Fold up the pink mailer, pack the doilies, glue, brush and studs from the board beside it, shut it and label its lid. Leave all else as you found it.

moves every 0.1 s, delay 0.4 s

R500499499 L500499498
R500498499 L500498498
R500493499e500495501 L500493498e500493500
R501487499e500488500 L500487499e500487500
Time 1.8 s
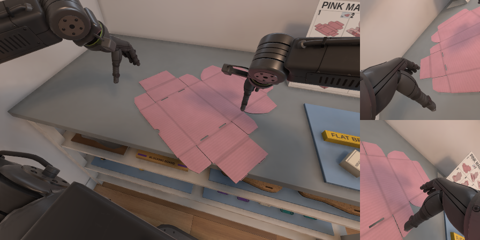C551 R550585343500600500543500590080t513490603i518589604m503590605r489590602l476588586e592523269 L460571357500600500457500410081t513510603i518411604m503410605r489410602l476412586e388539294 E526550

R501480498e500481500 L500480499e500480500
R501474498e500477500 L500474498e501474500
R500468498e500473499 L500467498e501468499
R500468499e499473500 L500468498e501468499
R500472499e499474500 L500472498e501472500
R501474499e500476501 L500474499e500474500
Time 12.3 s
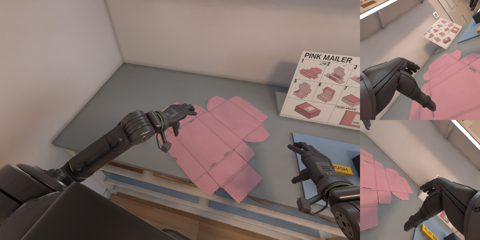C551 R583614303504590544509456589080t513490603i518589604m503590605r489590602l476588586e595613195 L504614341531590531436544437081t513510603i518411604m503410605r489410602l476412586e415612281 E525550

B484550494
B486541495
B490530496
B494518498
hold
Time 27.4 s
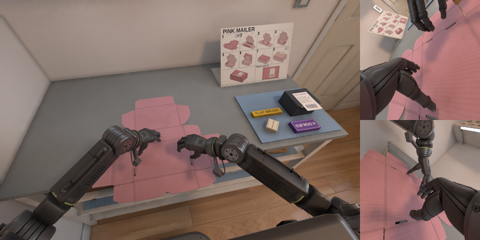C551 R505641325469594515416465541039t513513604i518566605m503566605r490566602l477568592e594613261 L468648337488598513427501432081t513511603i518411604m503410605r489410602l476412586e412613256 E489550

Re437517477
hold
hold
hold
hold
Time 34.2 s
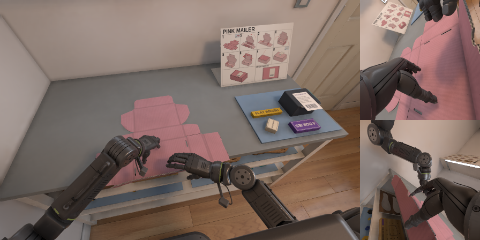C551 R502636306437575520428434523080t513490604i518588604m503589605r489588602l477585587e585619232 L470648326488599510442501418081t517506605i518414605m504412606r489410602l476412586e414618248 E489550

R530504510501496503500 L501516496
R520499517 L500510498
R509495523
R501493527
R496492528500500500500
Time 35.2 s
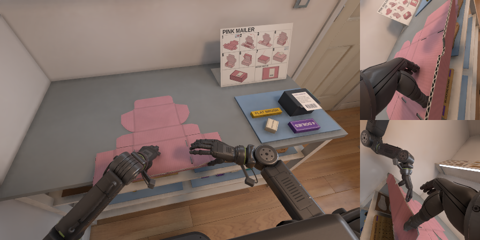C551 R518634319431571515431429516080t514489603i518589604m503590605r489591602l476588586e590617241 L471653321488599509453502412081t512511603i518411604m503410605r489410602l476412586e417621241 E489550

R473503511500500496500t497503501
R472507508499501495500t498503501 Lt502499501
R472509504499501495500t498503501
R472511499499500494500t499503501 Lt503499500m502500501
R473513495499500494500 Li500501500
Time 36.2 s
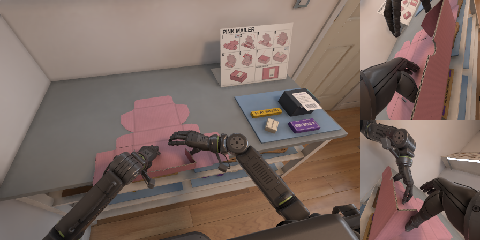C551 R498638327439578514424438518080t510490603i518589604m503590605r489591602l476588586e581622257 L471653321488599509453502412081t512512602i518411604m503410605r489410602l476412586e417621241 E489550

R501501501500500501500 Lt503497500i500499500
R516494513501500505500
R529491519502500508500 Lt503497501
R539490518502500510500 Lt505496501i500501500m501501501
R544493510502500510500t501499500 Lt505495501
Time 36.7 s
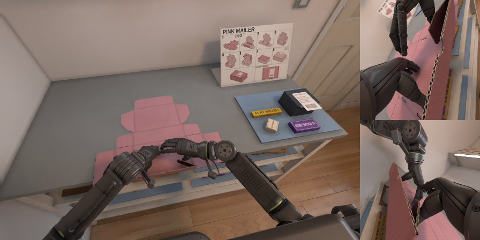C551 R493643323444582513420442518080t512490603i518589604m503590605r489591602l476588586e579623256 L471653321488599509453502412081t513511603i518411604m504410605r489410602l476412586e417621241 E489550

R546495500502500510500t500499500 Lt504494502
R539498495502501508500t499499500 Lt504493502
R525499495 Lt504493502
hold
Lt504494501m501502501
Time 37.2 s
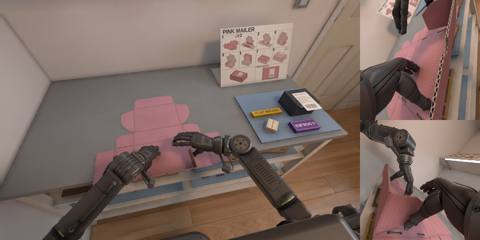C551 R508639329434573515428432516080t514490604i518589604m503590605r489591602l476588586e584621254 L471653321488599509453502412081t513511603i518411604m504410605r489410602l476412586e417621241 E489550

Lt504495501
Lt504496500
hold
R508498509t500505501i500492501m500494500r500494500l500496502 L500506499500500500500
R522495525t500510501i500486501m500489500r500488500l501492504 L500506499502500500500
R532493541t500513501i500486501m500488500l501492504 L500506499503500501500m500503501
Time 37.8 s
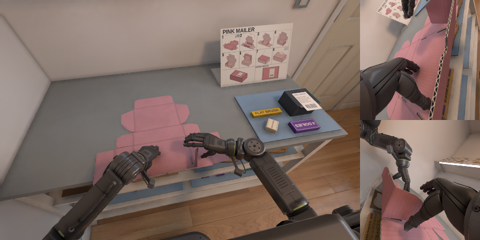C551 R514639327431570516432429516080t513490603i518589604m503590605r489591602l476588586e585620251 L471653321488599508453502412081t513510602i518411604m503409605r489410602l476412586e417621241 E489550

R533495551t500513500i500489500m500488500r500489500l500494503 L500505499505500501500
R526499557t500511500i500490500m500488500r500489500l500492503 L500505498506500501500m500503501
R514504560t500510500i500497500m500489500r500489500l500489502 L500505498507500501500t504496501m501503501
R504510559t500505500i500496500m500495500r500496500l500490501 L500505498507500500500
R496516552500500499500t500504500m500496500r500496500l500496500 L499505498507500500500
R491522541t500506499i500495499m500498499l500499500 L499505498507500500500m501503500
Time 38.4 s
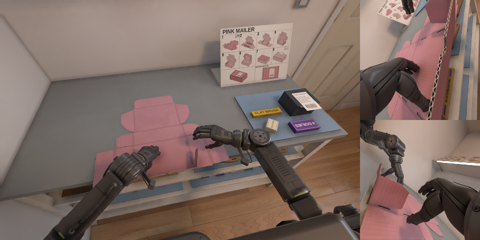C551 R523637340431570516432429516056t513505605i518572606m503575605r489576603l477579590e585618263 L471653321486598511453503412081t512511602i518411604m503410606r489410602l476412586e417621240 E489550

R489526527t500501500i500499500m500498500 L499505498508500501500
R485524515t500505500i500496500m500498500 L499505498t505496501
R482515506t500498500i500501500m500500501 L499505498505501500500
R479507502m500501500
R478502500m500501500
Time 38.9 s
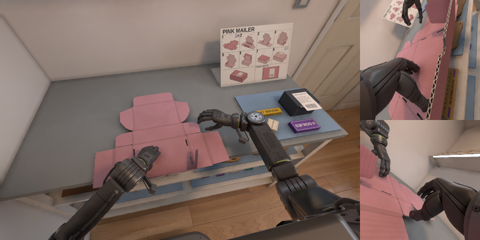C551 R524643362430570515432428516038t513514604i517565605m503566605r490567603l477569592e574614284 L471652320484597519453510412081t512511602i518411604m503410606r489410602l476412586e417622236 E489550

R480496499t500499500 L499506500499500498500
R484490497 L499507501494500498500
R488484496 L498508502490500497500
R489481496e507501494 L498508502488500496500t506497500
R486479496 L498508502489500496500
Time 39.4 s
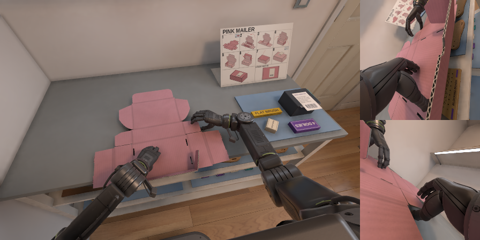C551 R517648365431570516431429516040t513513604i518566605m503566605r490566603l477568592e569614287 L471652320483596523453513413081t512510602i518411604m503411605r489410602l476412586e417622236 E489550

R480478495 Lt506497501
R474479494t500502500
R470483493 Lt504496501m500502501
R468490492500499500500t501503500
R466497492500498500500
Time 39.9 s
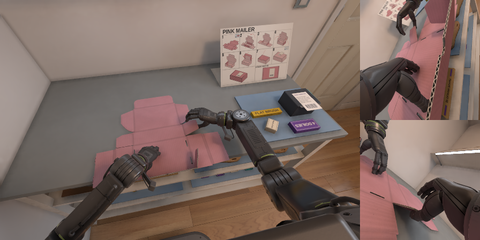C551 R512643364431571516431429516041t512512604i518566605m503566605r490566603l477568592e570615284 L471653320486599510453502412081t512511602i518411604m504410605r489410602l476412586e417621240 E489550

R466504492500496500500t501504500
R468511493500496501500
R470517493500495501500 Lt503497501m500502502
R473522494500495500500
R479521495500496500500
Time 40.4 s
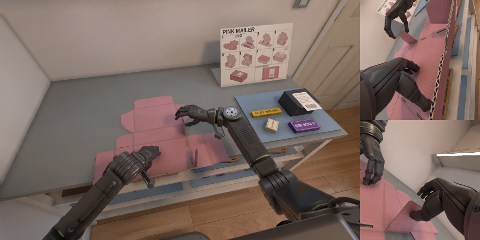C551 R499637361431571515431430515041t512512604i518566605m503566605r490566603l477568592e566617284 L471653321488599508453501412081t513510602i518411604m504411605r489410602l476412586e417621241 E489550

R488514496
R501499500500500500500
R517483504500503500500t500499500 Lm499501501
R530475507500506500500 Lt503497500
R540477508500507500500t500498501
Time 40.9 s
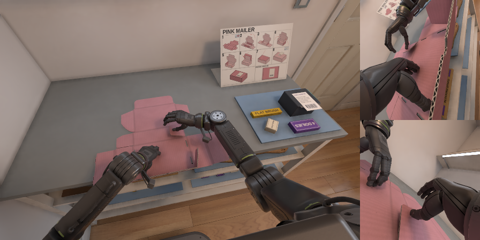C551 R488644358430570510430429511038t513515604i518566605m503566605r490566603l477568592e559617286 L471653321488599508453502412081t513510602i518411604m504411605r489410602l476412586e417621241 E489550

R545487509t500498501
R548499511500503500500t500498500
R541506509500502500500
R525506506
hold
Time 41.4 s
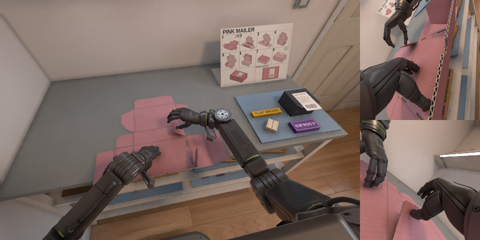C551 R497638360431571514431429514039t513514605i518566605m503566605r490566603l477568592e566617284 L471653321488599508453502412081t513510602i518411604m503410605r489410602l476412586e417621241 E489550

R503501500
hold
Lt503497501
hold
R513498494500502500500e513501491
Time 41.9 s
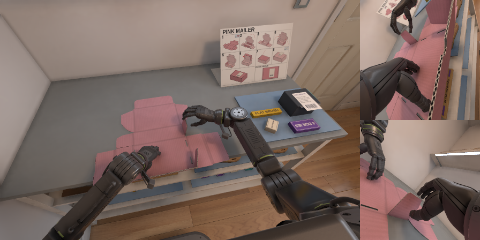C551 R509639363431570516431429516040t513513605i518566605m503566605r490566603l477568592e570616284 L471653321488599508453502412081t513510602i518411604m503411605r489410602l476412586e417621241 E489550

R531496485500505501500e527503477 Lm500501500
R547495477500507501500
R554495472500508501500
R552498467500508501500
R548501462500508500500 Lm500500501
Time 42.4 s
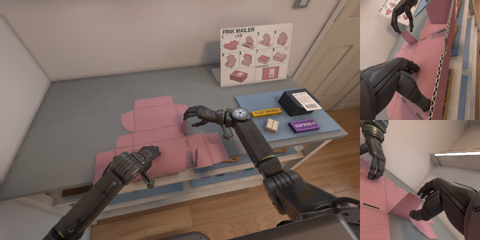C551 R512639362431571517432429517040t513513605i518566605m503566605r490566603l477568592e571616283 L471653321488599508453502412081t513510602i518411604m503411605r489410602l476412586e417621241 E489550

R541505456500509500500
R536509451500509499500
R532513447499509499500
R530515445499509499500
R526521450499508499500
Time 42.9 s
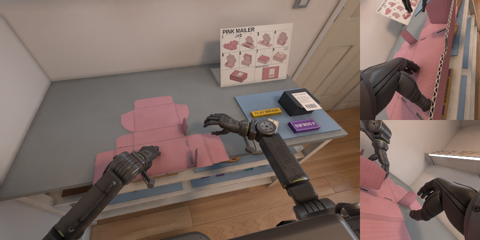C551 R534638348433570526435429526040t513513605i518566605m503566605r490566603l477568592e588617261 L471653321488599508453501412081t513510602i518411604m503410605r489410602l476412586e417621241 E489550

R521529458500507500500e495498454
R511534475501505501500e489503475 Lm500501501
R500535492501503502500
R489526507
R481514516
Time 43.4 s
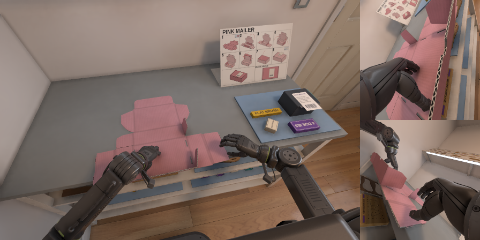C551 R546645328438571534438429534040t513513605i518566605m503566605r490566603l477568592e591616236 L471653321488599508453501412081t513509602i518411604m503410605r489410602l476412586e417621242 E489550

R481493515499498499500
R486474509499497498500
R490460503498496497500 Lm500501501
R489455500498496497500t500501500
R485455498498495496500
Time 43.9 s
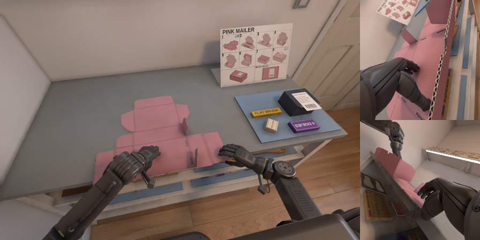C551 R543654328437569536440428535040t513513605i518566605m503566605r490566603l477568592e585620237 L471653321488599508453501412081t513509602i518411604m503410605r489410602l476412586e417621241 E489550

R480456497498495496500t499502500e525485508
R475458496498494496500e523485512
R471461495498494496500e520486515 Lm501501501
R466466494498494496500t499503500e516488518
R463470493499495496500e512491521
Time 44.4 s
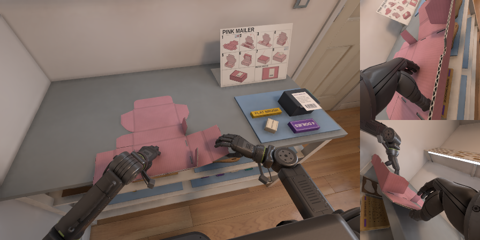C551 R539638329439573531435432533041t513512605i518566605m503566605r490566603l477568592e592616238 L471653321488599508453501412081t513509602i518411604m503410605r489410602l476412586e417621241 E489550

R459475492499495497500t500504500e508494523
R457479491499495497500e502498526 Lm501501501
R455484491498494496500e496502527
R454489490498494496500
R463494492t501503499
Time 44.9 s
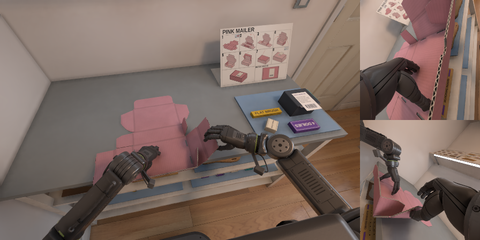C551 R524623326442578523427438529041t512512605i518566605m503566605r490566603l477568592e601609246 L471653321488599508453501412081t513509602i518411604m503410605r489410602l476412586e417621241 E489550

hold
R505501501500501501500
R531505507501503503500
R549512510502505505500t502501500
R556519512502507506500t502499500
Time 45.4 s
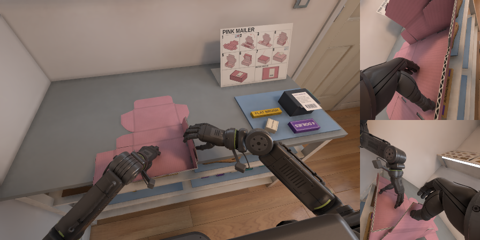C551 R508619322445581518423442525039t512514604i518566605m503566605r490566603l477568592e598611256 L471653321488599508453501412081t513509602i518411604m504410605r489410602l476412586e417621241 E489550

R555527510502507506500t501499501
R552535507502507505500t501499501
R546537495502506504500t500499501
R539534480502505503500
R527524476502504502500t499499500
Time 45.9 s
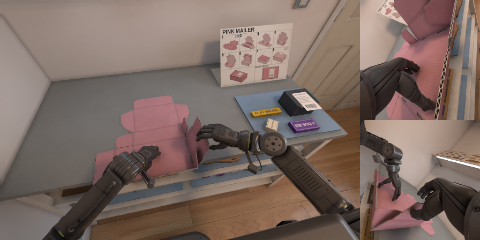C551 R525624326441577523428436529038t513515604i518566605m503566605r490566603l477568592e602609246 L471653321488599508453501412081t513509602i518411604m503410605r489410602l476412586e417621241 E489550

R515514483
hold
hold
R500501500 Lm500502501
hold
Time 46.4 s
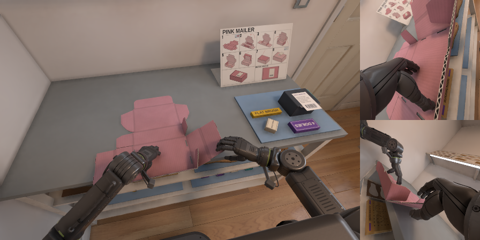C551 R540635321439573530434432532040t513513605i518566605m503566605r490566603l477568592e597611232 L471653321488599508453501412081t513509602i518411604m503410605r489410602l476412586e417621242 E489550

R499500500499500499500t500498500i500502500m500502500r500502500l500502500 L499505500
R496495500496502494500t500492500i500508500m500508500r500507500l500507499 L498493501503501498500
R491489500493504488500t500487500i500513500m500513500r500513500l500509499 L497478503507503496500
R488484499490506483500t500483500i500516500m500516500r500515499l500511497 L496463504511504494500
R485482498490507482500t500483498i500516499m500517500r500517499l500511496 L495455503512505493500t498502500m500499499
R482481498491507482500l500509496 L493456499511506492500t497503500
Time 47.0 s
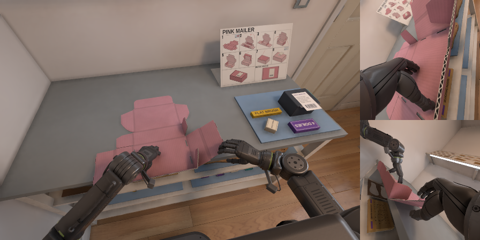C551 R540636320439574530434432532041t513513605i518566605m503566605r490567603l477569592e597611231 L471653321488599508453501412081t513509602i518411604m503410605r489410602l476412586e417621241 E489550

R478482500492506484500l500507496 L491461497510507491500
R471484503494506485500l500504498 L487467493509508490500
R464488507497506486500 L484473489507508489500
R455491510499506488500 L481478483506509489500t500501500
R447494513502505489500e449546538 L478483480505510489500
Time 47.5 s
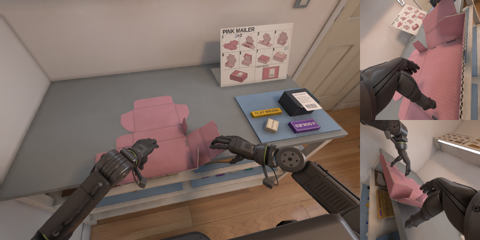C551 R535630319462590522423456546080t513491603i518589604m503589606r489589602l477585587e611598240 L470638322498597522448518416081t514509603i518411604m503411605r489410602l476412586e409618239 E489550

R442498514503504490500e439546539 L477486478504511488500
R440504513502503490500e434540537 L477487478503511488500
R444514510499503489500 L483491483502508491500
R451526506496504487500 L490494491
R459539501493505485500
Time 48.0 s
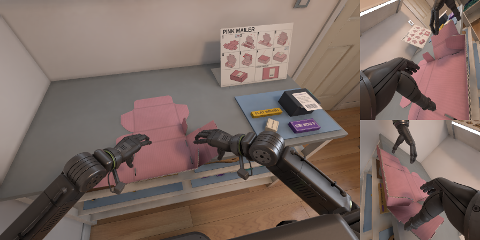C551 R522627322479596520420471553080t512489603i518589604m503590606r489590602l477588586e602608252 L464629318513594530443532425081t513511603i518411604m503411605r489410602l476412586e397611232 E489550

R466547498491505484500
R477537497492504488500
R487521497
hold
R500502499500500499500
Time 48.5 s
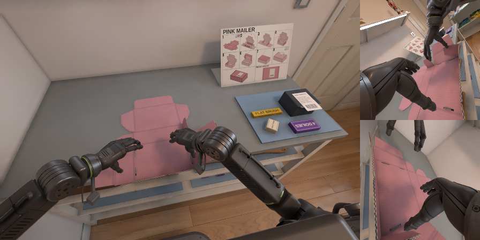C551 R500635326497598518420487558080t512489603i518589604m503590606r489590602l477588586e577622265 L459625312527591531440541432081t513511603i518411604m503411605r489410602l476412586e387599225 E489550

hold
hold
hold
hold
L501500499
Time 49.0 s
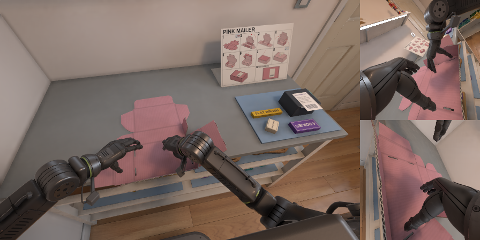C551 R495644326508599511421500561080t512489603i518589604m503590606r489590602l477588586e568624267 L459625312527591531440541432081t513511603i518411604m503411605r489410602l476412586e386599225 E489550

R502499499
hold
hold
R501500499
hold
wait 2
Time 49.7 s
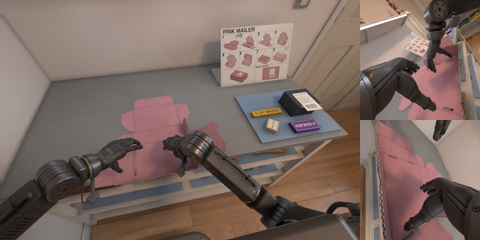C551 R495644326509599511421500561080t512489603i518589604m503590606r489590602l477588586e568624267 L459625312527591531440541432081t513511603i518411604m503411605r489410602l476412586e386599225 E489550

Le510513495
L501499499e523527489
Le537539484
L501499499e547543483
Le556544485
Le563542488
L500500500e569539492
Le574534497
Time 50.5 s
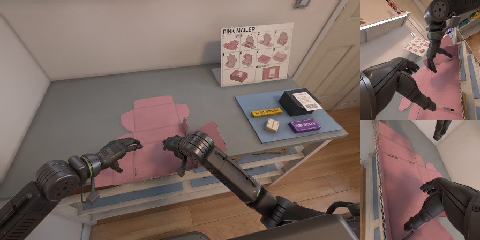C551 R495644326509599511421500561080t512489603i518589604m503590606r489590602l477588586e568624267 L459625312527591531440541432081t513511603i518411604m503411605r489410602l476412586e396609221 E489550

Le578529502
Le571521506
hold
hold
hold
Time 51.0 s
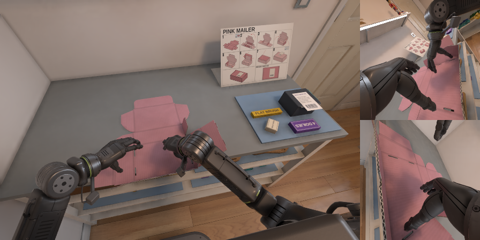C551 R495644326509599511421500561080t512489603i518589604m503590606r489590602l477588586e568624267 L459625312528591531440542432081t513511603i518411604m503411605r489410602l476412586e417622217 E489550

hold
hold
hold
R500506499 L499503483505504495500e489495475
R500513499 L497507467510507490500e485489452
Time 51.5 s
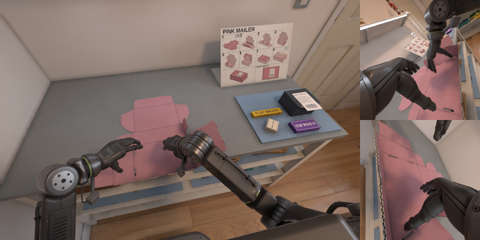C551 R495644326509599511421500561080t512489603i518589604m503590606r489590602l477588586e568624267 L459625312527591531440541432081t513511603i518411604m503411605r489410602l476412586e435628219 E489550

R500518498 L496510454514510486500e487484437
R500519498 L495513452515510485500e496483440
R500521499 L493525463514511484500e503487458
R501520500 L491536478513510485500
R500515500 L488529497509507489500
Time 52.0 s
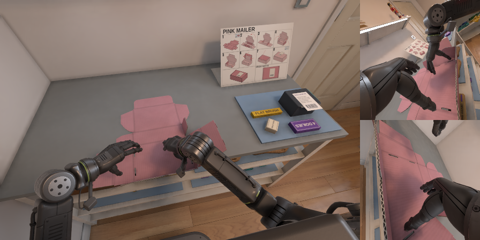C551 R495646325509599511421500561080t512489603i518589604m503590606r489590602l477588586e568624266 L459626308532588534439547436081t513511603i518411604m503411605r489410602l476412586e432626212 E489550

L486513511
L487498521
L489492526
L494490528500500500500
Rt502501501 L499490529
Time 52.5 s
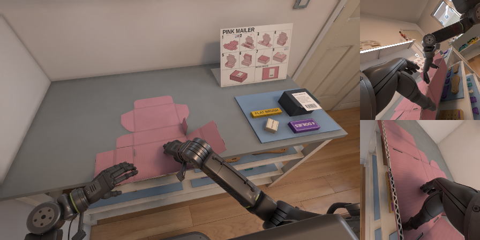C551 R494653326507599512421498561080t512489603i518589604m503590605r489590602l477588586e568624264 L456636296555572543443570456081t513511603i518411604m503411605r489410602l476412586e433622198 E489550

Ri501500500m502501501 L504492529t499499500
L509494528499500501500
L514497526499500502500t498498501
L518500524498500503500t498498501
Rt503502501m502501502 L521504521498500504500
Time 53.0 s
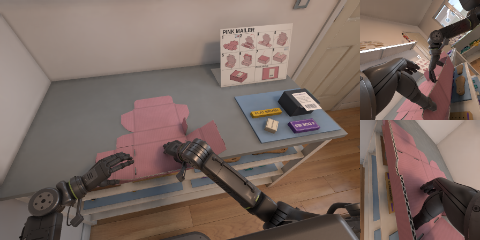C551 R494653326507599513421498561080t511489603i517589604m502589605r489590602l477588586e569625264 L453633306557570543444571457081t514512603i518411604m503411605r489410602l476412586e428625208 E489550

L523508518497500504500t499496500
L525510514497499504500t499497500
Rt503502500 L526512510496499505500t500497500
L526514506496500505500
Ri500501500m502502501 L525515502496500505500t502497501e505502503
